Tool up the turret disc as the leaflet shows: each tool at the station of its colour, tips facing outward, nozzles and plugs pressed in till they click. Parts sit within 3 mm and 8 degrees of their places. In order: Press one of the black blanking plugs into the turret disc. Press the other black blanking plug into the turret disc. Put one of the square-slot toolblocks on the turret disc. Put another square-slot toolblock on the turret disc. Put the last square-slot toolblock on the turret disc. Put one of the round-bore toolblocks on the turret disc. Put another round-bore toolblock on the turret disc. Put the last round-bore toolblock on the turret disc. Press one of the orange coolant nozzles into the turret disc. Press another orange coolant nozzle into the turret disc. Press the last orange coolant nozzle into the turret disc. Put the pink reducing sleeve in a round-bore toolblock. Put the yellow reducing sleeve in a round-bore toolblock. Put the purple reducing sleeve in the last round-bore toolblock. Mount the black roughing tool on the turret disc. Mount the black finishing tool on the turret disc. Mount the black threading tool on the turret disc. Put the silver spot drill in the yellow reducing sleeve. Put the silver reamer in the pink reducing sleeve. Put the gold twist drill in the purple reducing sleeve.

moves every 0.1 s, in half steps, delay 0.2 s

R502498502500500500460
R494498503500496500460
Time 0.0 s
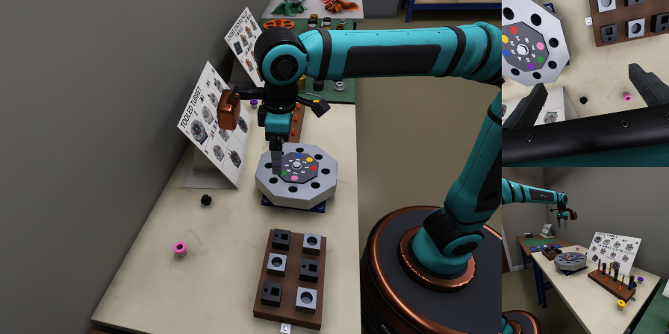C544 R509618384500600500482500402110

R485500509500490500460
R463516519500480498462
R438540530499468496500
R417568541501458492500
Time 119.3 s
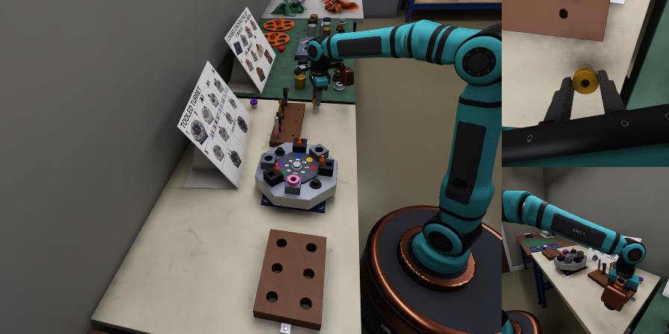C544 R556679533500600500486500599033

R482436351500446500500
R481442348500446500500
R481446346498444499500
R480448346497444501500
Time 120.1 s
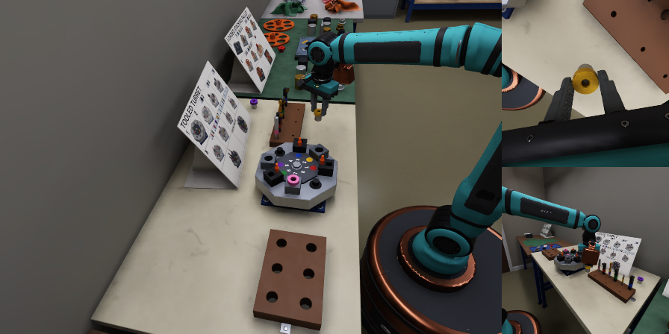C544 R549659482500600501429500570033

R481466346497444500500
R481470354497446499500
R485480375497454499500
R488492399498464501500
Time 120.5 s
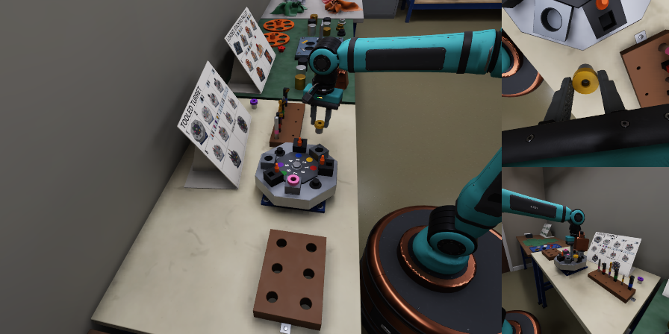C544 R545652455500600501409500542033

R493508437498478501500
R497518468
R500516490
R500508498
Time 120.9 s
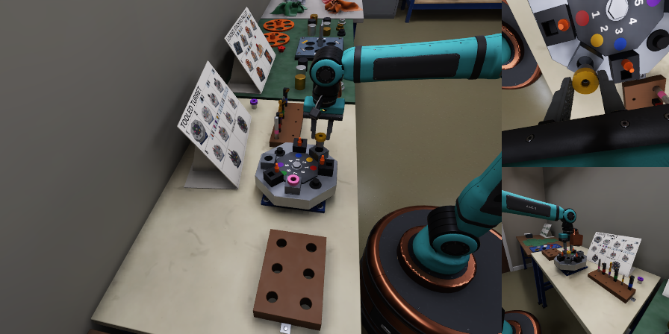C544 R543652439500600500403500523033

hold
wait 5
R502498501
hold
hold
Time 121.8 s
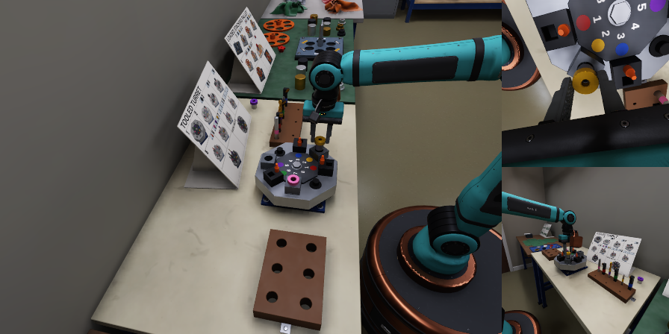C544 R543654438500600500403500522033

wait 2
R501500498
R501504498
R501508498
R501510498
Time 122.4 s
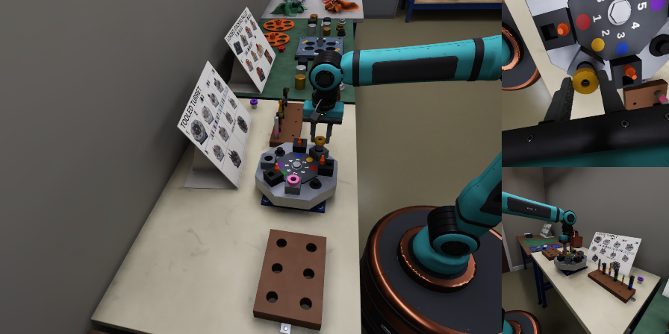C544 R543654438500600500403500523033

R502510500
R502510500
R502510500
R502510500
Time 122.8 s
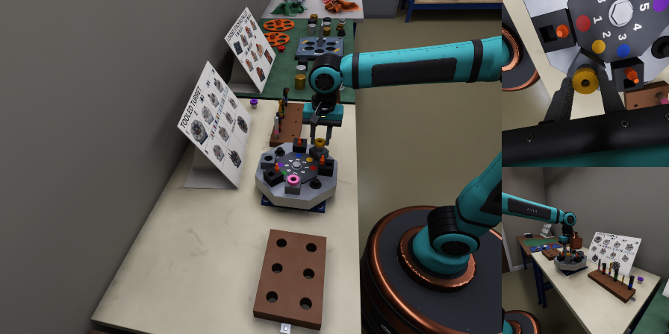C544 R543656438500600500403500522033

R502508500
R502508500
R502508500
R502510500
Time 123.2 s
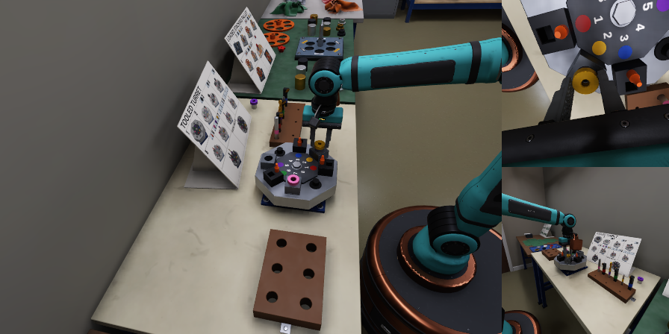C544 R543658438500600500403500523033

R502510500
R502508500
R502504500
hold
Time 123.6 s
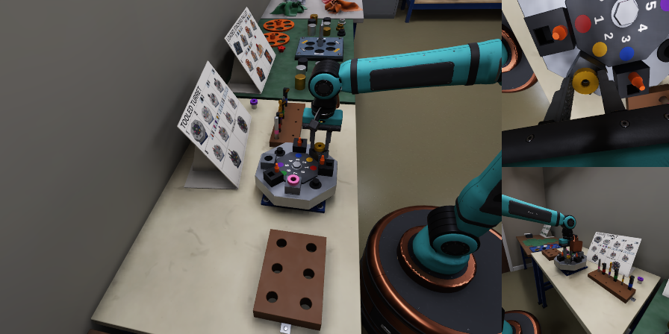C544 R543660438500600500403500523033

hold
R502500500500498500515
R502500500500498500512
hold
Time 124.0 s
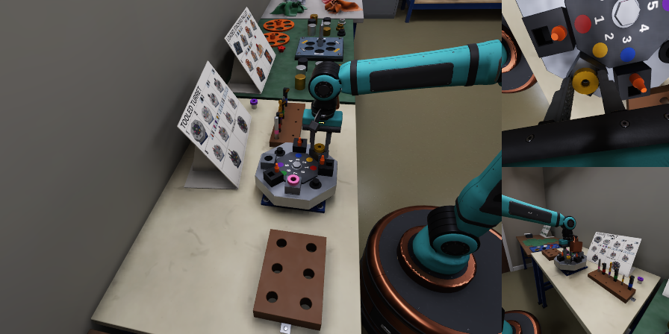C544 R543661438500600500403500522037

hold
R502494500
R502478500
R499458504500498502507
R486436530500490502500
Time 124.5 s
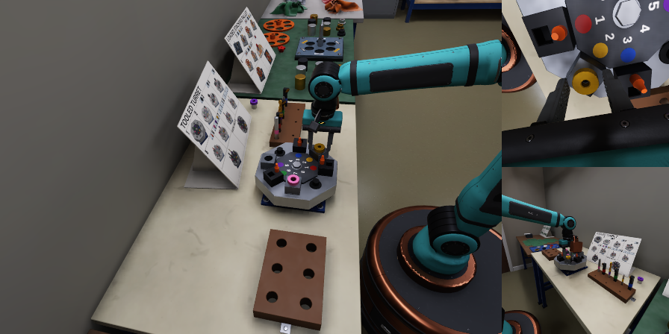C544 R543661438500600500402500522045

R472422559500480500500
R454432595500468500500
R443450621500458500500
R435472638500452500500
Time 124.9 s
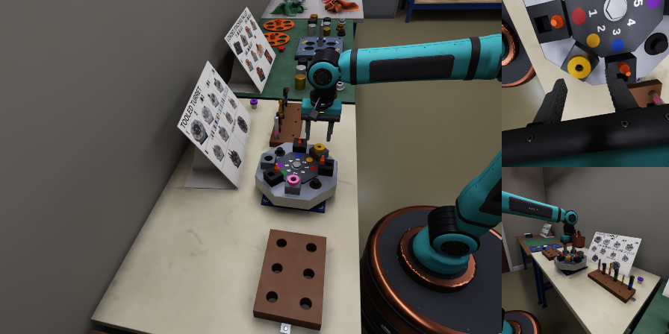C544 R541652443500600500401500516052

R433488645502450500500
R433500646502450500500
R434508644502450500500
R432516644502450500500
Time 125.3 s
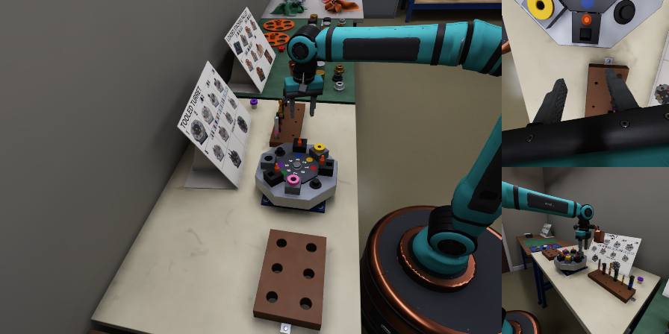C544 R530645465500600499401500489052

R432522643502450501500
R433530642502450501500
R433534641502450501500
R434538639502450501500
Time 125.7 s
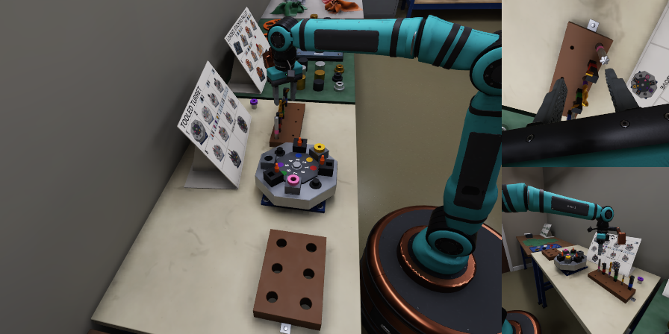C544 R517648491500600500409500460052

R435542639502452501500
R436548637500452500500
R436556633500454500500
R438566628501454501500
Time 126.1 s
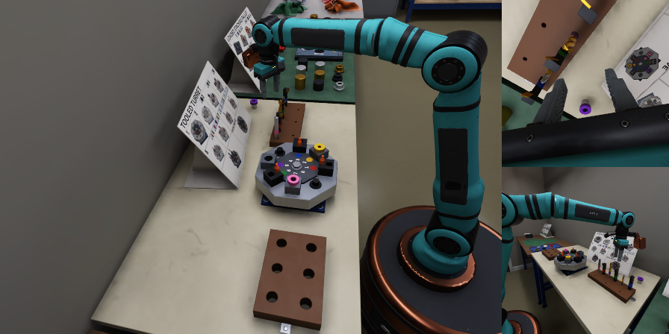C544 R506654515500600500425500434052

R442572620501458502500
R453576599501464502500
R465576575501474502500
R481564543503484501500
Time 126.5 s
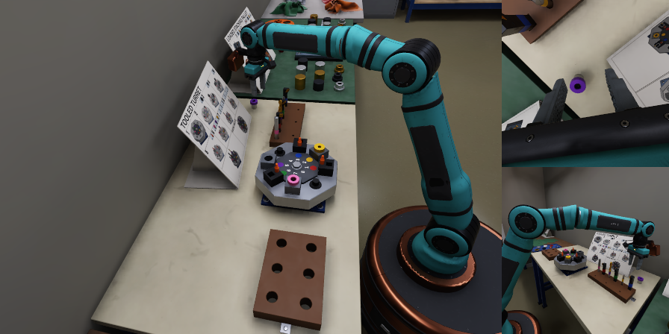C544 R494666539500600500446500416052

R492546520
R499524503
hold
hold
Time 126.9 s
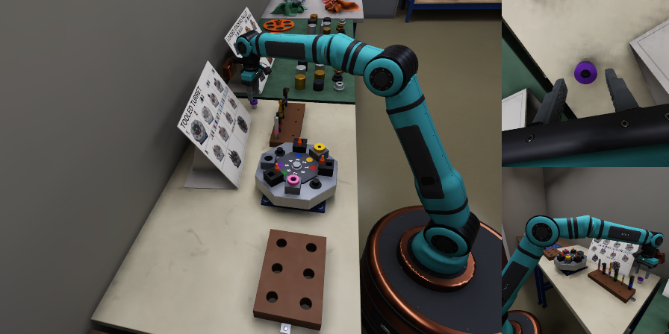C544 R490678549500600500457500410052

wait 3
R501496497
hold
hold
R500510496
R498522496
R498528496
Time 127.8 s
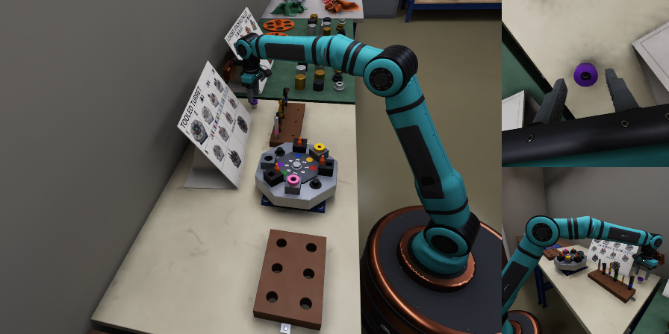C544 R489679549500600501457501410052

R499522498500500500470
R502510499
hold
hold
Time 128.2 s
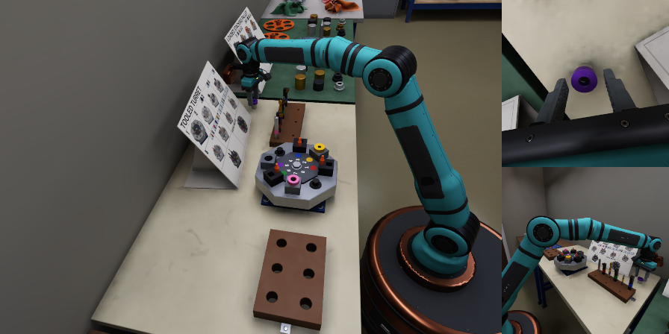C544 R489684549500600501457501410038

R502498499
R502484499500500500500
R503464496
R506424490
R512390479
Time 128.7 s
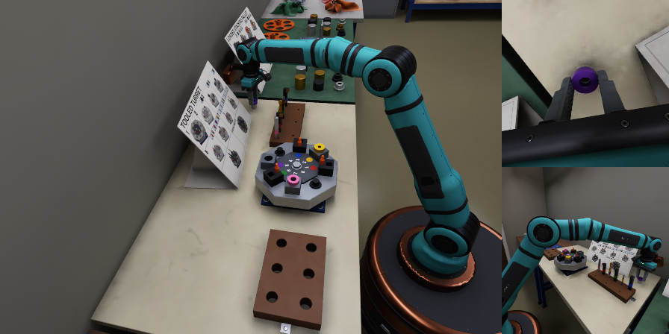C544 R489683549500600500457500410033

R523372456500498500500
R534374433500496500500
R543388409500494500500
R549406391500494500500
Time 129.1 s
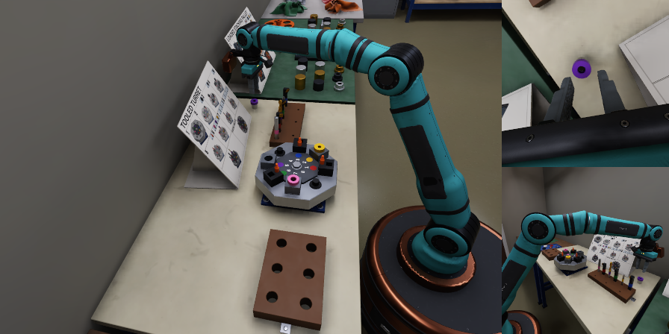C544 R491665544500600500458500409027

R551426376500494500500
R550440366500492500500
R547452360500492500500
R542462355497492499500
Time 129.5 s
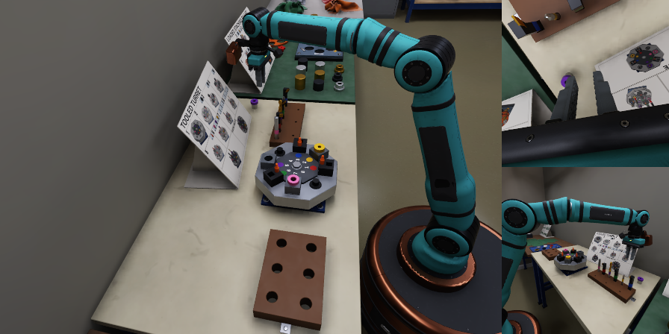C544 R500650525500600501461501408022

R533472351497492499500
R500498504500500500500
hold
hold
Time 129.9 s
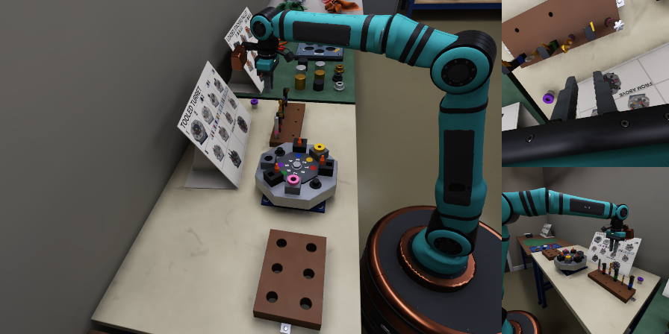C544 R506644500500600500466500406022

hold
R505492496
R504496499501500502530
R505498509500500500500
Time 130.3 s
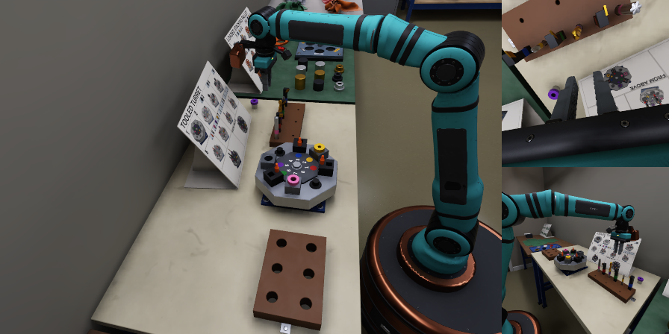C544 R504645510500600501464501407022

R512492519500498500500
R521500543500496500500
R530518572500492500500
R526542599500490500500
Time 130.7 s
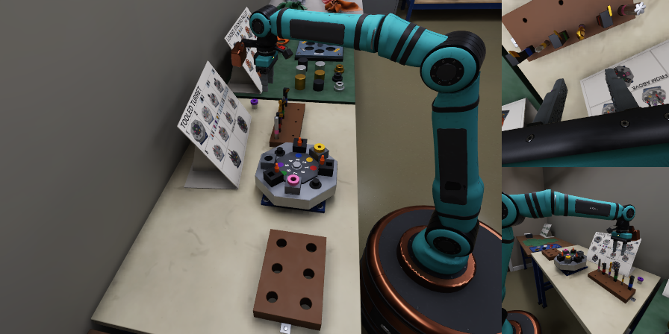C544 R506645512500600501465500406052

R515562614500488500500
R489576611502486499500
R465582601502486499500
R440584586502486499500
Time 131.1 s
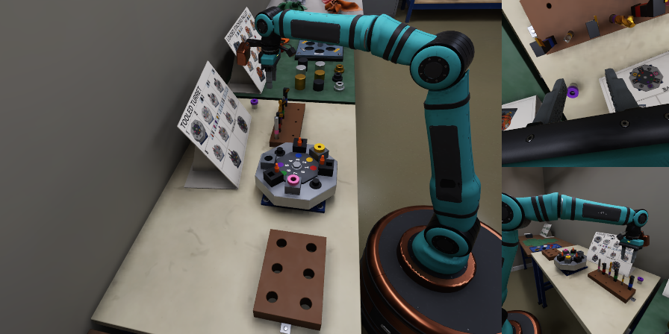C544 R509653530500600500471500404052

R424584570500488500500
R423578554500490500500
R430570536502492500500
R453554520
